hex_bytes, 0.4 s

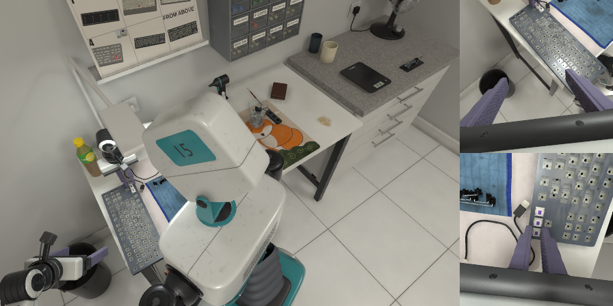R -413 988 645, 1 100 1, -85 2 -52, 16. L -433 849 312, 0 82 57, 100 0 1, 104. Base. Camera 1021, -1 78 62, 100 1 0

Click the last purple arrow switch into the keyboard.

7F377E6B08038058ABD79800800800800800800305800800800
